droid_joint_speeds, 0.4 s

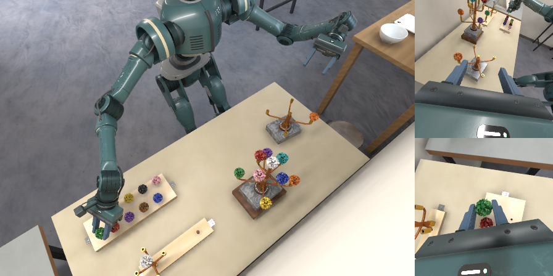R joints 41 67 -25 54 -145 67 51, 463 -773 98, 23 -60 -77, -94 -35 0, 35. L joints 53 33 -10 82 -83 99 -48, 538 208 270, 14 -86 -49, -99 -16 1, 70. Torso joints 377. Base. Camera 834 -591 945, -42 33 -85, 65 76 -3

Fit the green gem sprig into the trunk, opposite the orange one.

[-0.09, 0.04, 0.00, 0.63, 0.30, 0.25, -0.15, 0.79, 0.00, 0.00, 0.00, 0.00, 0.00, 0.00, 0.00, 0.36, 0.000, 0.000, 0.000, 0.000]
